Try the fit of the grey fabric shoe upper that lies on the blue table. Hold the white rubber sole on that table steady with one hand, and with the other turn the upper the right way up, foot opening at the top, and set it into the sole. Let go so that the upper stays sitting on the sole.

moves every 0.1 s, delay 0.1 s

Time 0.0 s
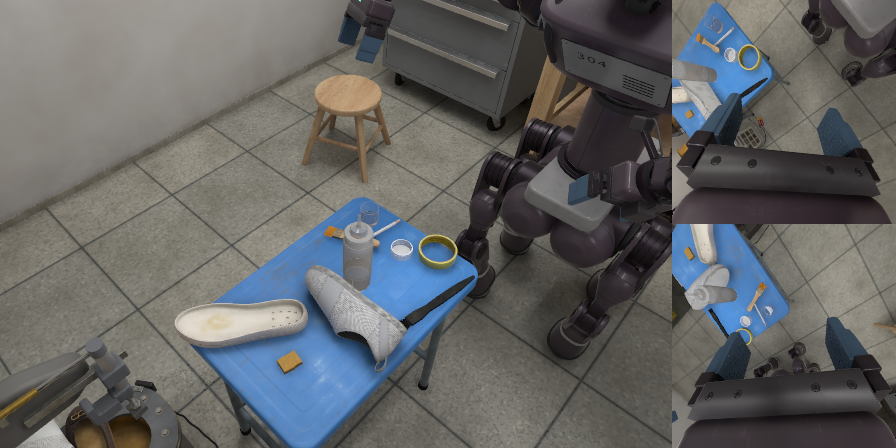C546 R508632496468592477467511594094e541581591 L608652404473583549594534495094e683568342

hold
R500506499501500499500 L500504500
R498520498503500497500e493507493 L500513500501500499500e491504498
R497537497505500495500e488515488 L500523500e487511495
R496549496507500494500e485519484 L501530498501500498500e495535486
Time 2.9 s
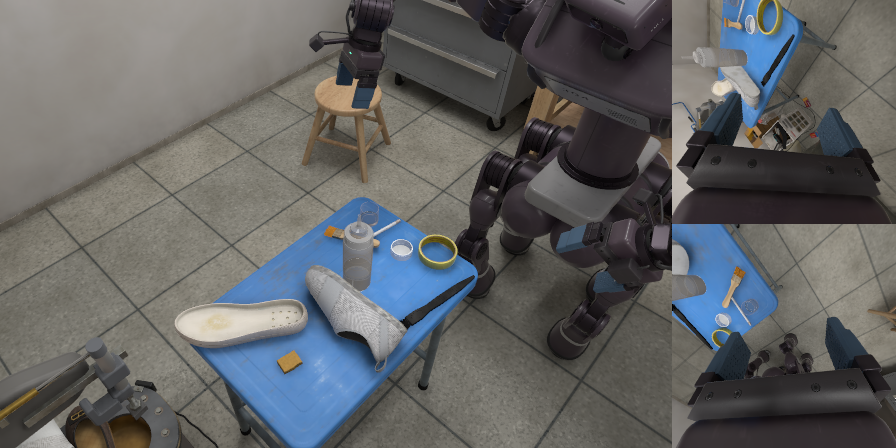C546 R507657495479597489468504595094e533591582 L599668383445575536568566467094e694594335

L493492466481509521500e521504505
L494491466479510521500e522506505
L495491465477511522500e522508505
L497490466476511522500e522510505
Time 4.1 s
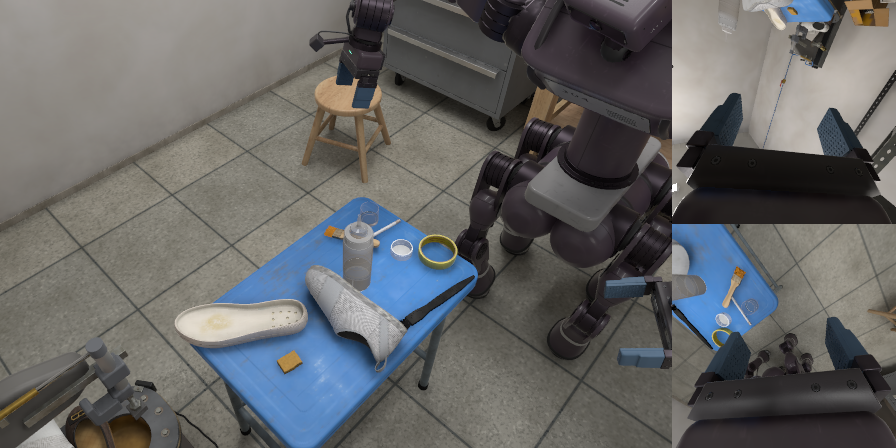C546 R507657495479597489468504595094e533592582 L596657349405525516485507401094e719609341

L500490496473510524500e507534503
L498489500475510524500e504537502
L497488503478510524500
L496488508480511524500
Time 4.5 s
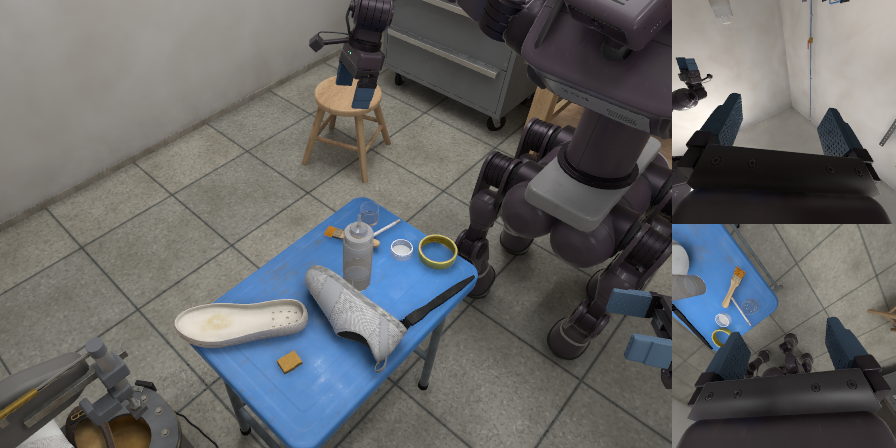C546 R507657495479597489468504595094e533592582 L596653348403499525477464410094e722623342

L495488512482512523500e491538499
L494490514483513522500e487540499
L494493517483514521500e483539498
L492496519483515519500e478536496
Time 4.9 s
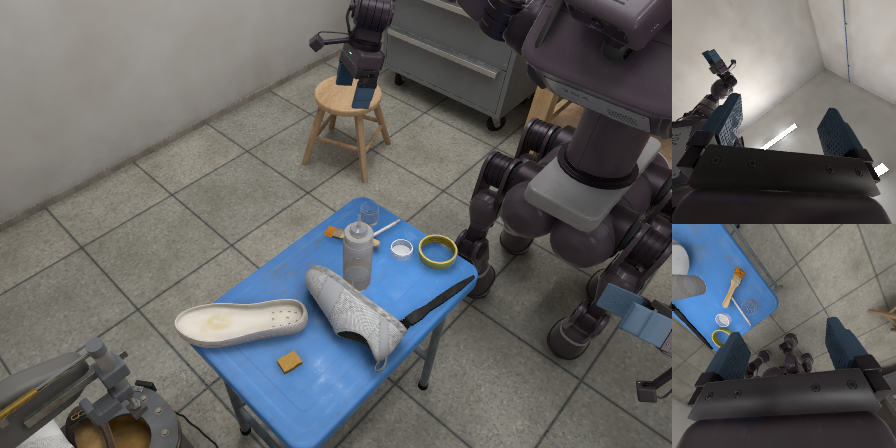C546 R507657495479597489468504595094e533592582 L594648354415475547480433429094e717642342

L490500520482515518500e474535496
L488504520481514517500e470531495
L485509520479513516500e467529495
L481514517477512515500e463526494
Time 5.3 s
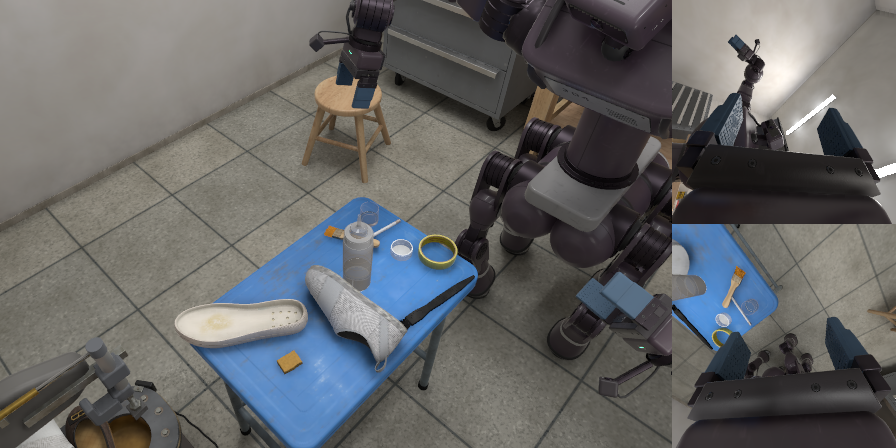C546 R507657495479597489468504595094e533592582 L590649361432471567486415450094e709652341

L477517514475511515500e460523494
L474519512474509514500e459519494
L471521510473508514500e458516495
L468523508473507513500e457513495
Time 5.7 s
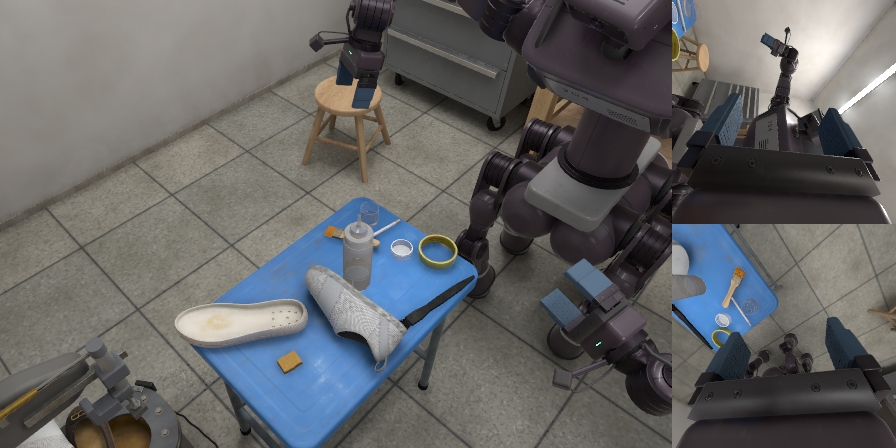C546 R507657495479597489468504595094e533592582 L580656367447485584502401483094e693662339

L465522505473506513500e456509496
L464521504473506512500e456505496
L464519503473506512500e457502497
L465519503474506511500e458500498
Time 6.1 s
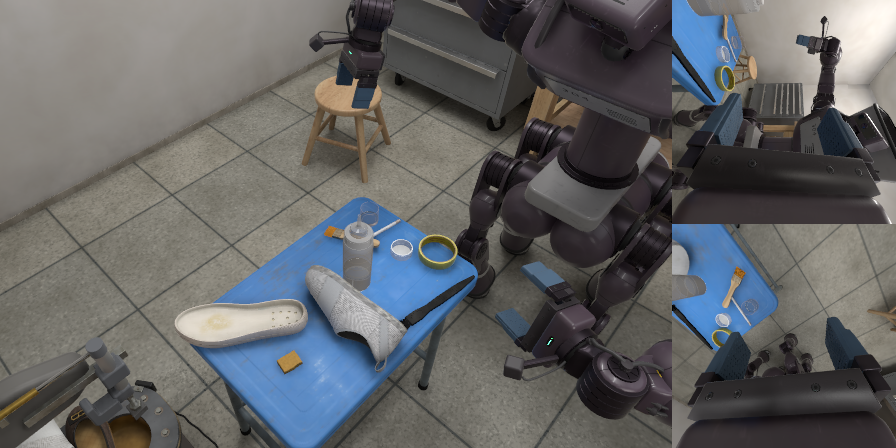C546 R507657495479597489468504595094e533592582 L566665370456509590521404519094e675666337

L465517501475507510500e459498499
L466515500475507509500e459495499
L467513500476507508500e461494500
L468511500478507507500e463493501
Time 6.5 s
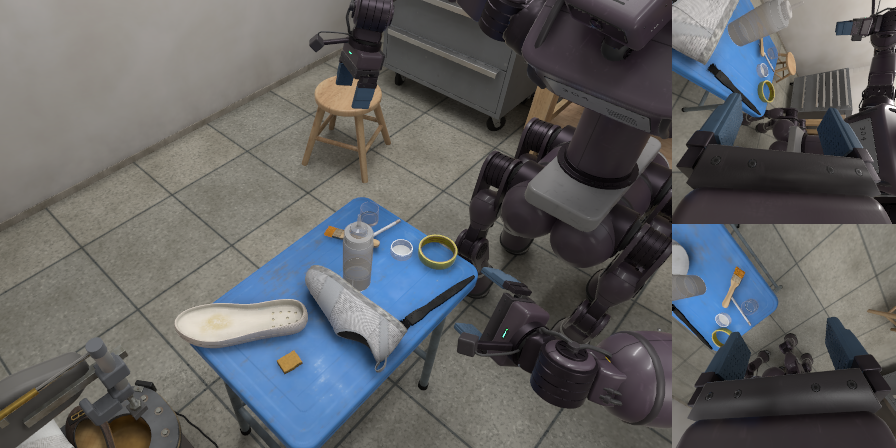C546 R507657495479597489468504595094e533592582 L552672371462533586538421548094e658666337

L470508500479507507500e465491502
L472506499480507506500e468490502
L474505498481506505500e470490503
L476504498482506504500e473490503
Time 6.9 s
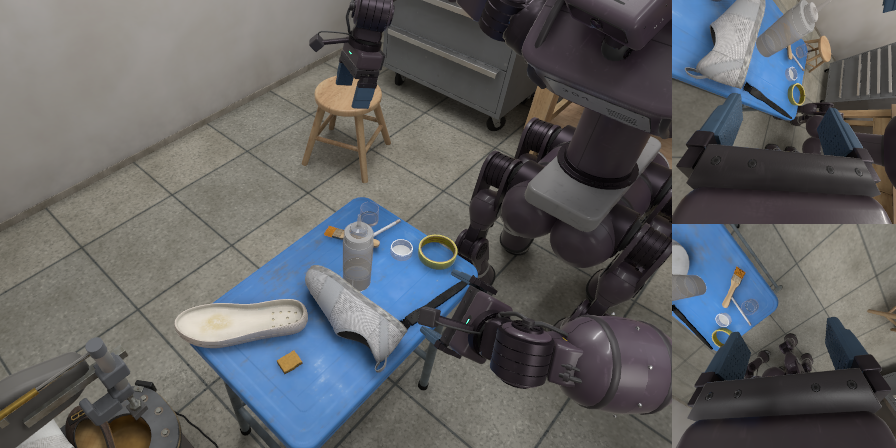C546 R507657495479597489468504595094e533592582 L540675371466554577551441563094e644663338

L478503497483506504500e475490503
L481500498485506504500e478490503
L483500498487505503500e481491503
L485499497488504502500e483491503
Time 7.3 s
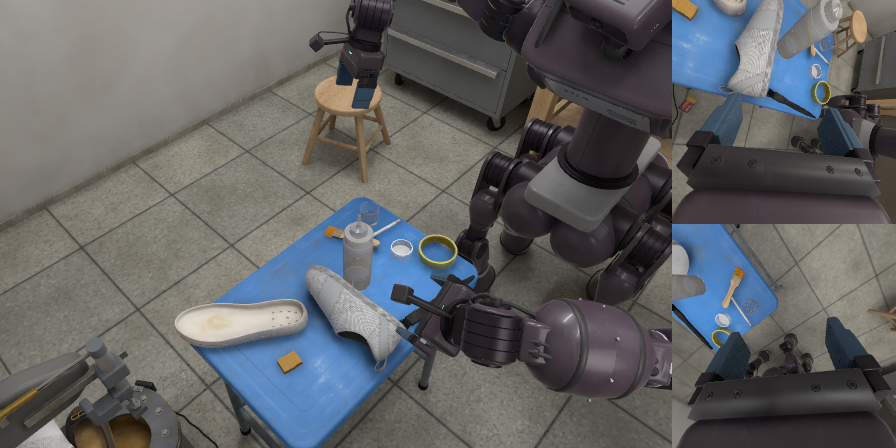C546 R507657495479597489468504595094e533592582 L530676370468569565560461570094e631658340

L487500497489503502500e485493503
L489499498491503502500
L492499499493502501500
L494498499495502501500
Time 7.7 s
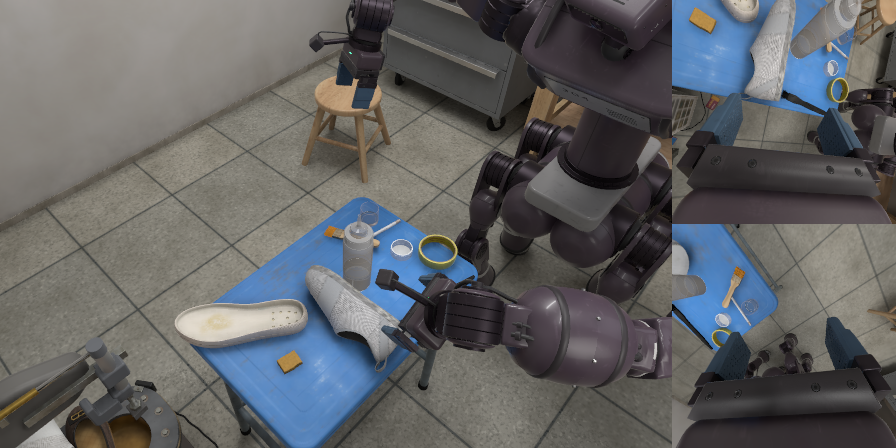C546 R507657495479597489468504595094e533592582 L526676369469576558564471572094e627656341

L496500500
L498500499499500500500
hold
hold
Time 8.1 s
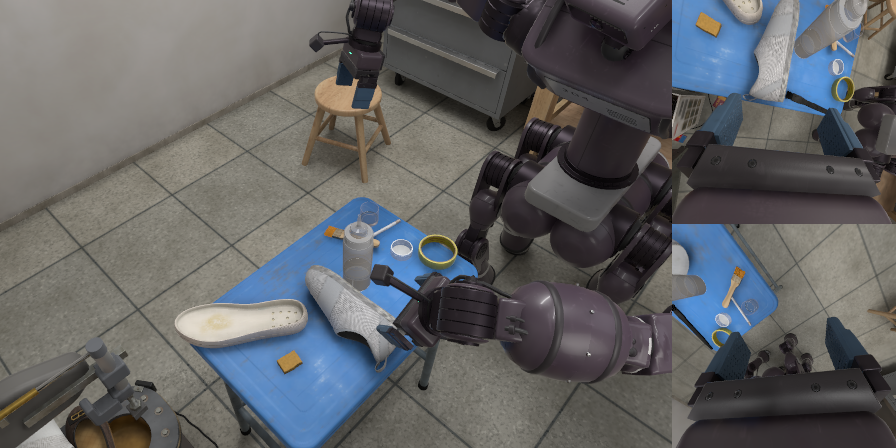C546 R507657495479597489468504595094e533592582 L525676369469577555564474572094e625654341

hold
R499501500499500501460
R494504498498498502460e500495498 L499503501
R488507496497496505460e498501498 L499507502
R479513493495493509500e497511501 L498514504
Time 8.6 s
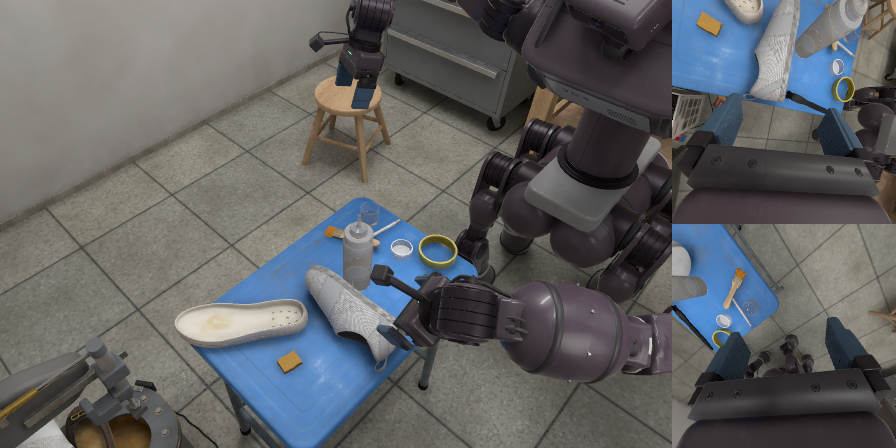C546 R506658495478597488467505594094e533591582 L525676369469577555564474572094e625654341

R472518491493490512500 L498519504
R468521490492488513460 L497521505
R468521489492488514460 L497521504
R468521490491488514460 L497521506
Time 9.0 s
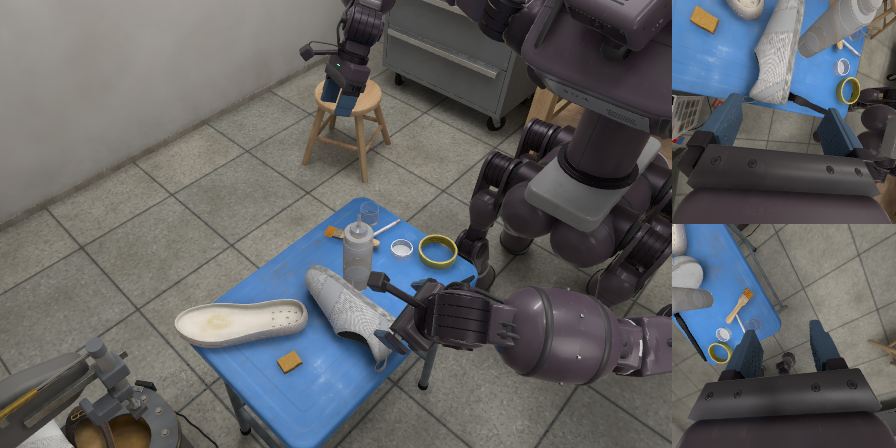C546 R494666491465590474453507588044e530596582 L523684371469577555564474572094e624658343

R468520490491488514463 L497520506
R467520489491488514500 L498521505
R467520489491488514500 L498520504
R468520489491488514500 L498519504
